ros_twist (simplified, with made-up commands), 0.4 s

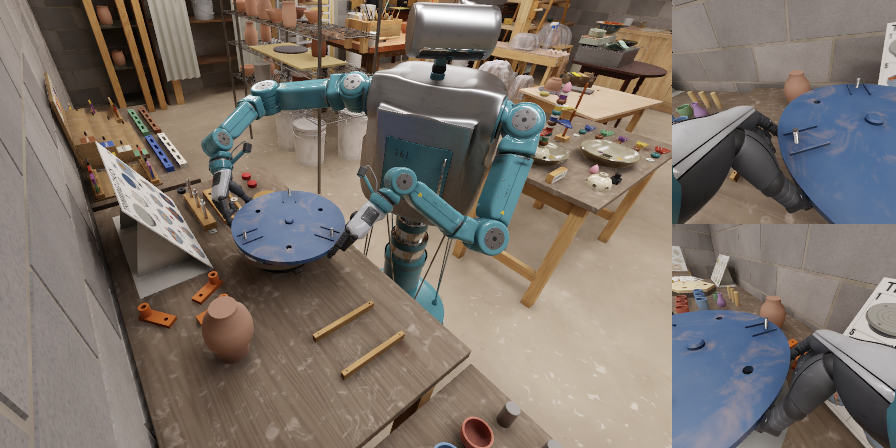R 508 -360 134, -9 56 -83, 99 17 0, 62, tips 13 -7 122, 15 97 126, 6 43 75. L 461 -81 130, 10 -55 -83, -98 -18 0, 63, tips 12 8 122, 15 -96 126, 6 -44 74. Base. Camera 1059 223 706, -70 -37 -61, -48 87 3

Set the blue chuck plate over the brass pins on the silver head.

right_twist: {linear: {x: -0.044, y: -0.096, z: -0.040}, angular: {x: 0.00, y: 0.00, z: 0.00}}
right_gripper: {position: 0.061}
right_thumb: {thumb_x: 0.000, thumb_y: 0.000, thumb_z: 0.000}
right_index: {index_x: 0.003, index_y: 0.001, index_z: 0.001}
right_middle: {middle_x: 0.000, middle_y: 0.000, middle_z: 0.000}
left_twist: {linear: {x: -0.043, y: -0.099, z: -0.040}, angular: {x: 0.00, y: 0.00, z: 0.00}}
left_gripper: {position: 0.062}
left_thumb: {thumb_x: 0.000, thumb_y: 0.000, thumb_z: 0.000}
left_index: {index_x: 0.000, index_y: 0.000, index_z: 0.000}
left_middle: {middle_x: 0.000, middle_y: 0.000, middle_z: 0.000}
cmd_vel: {linear: {x: 0.000, y: 0.000}, angular: {z: 0.000}}
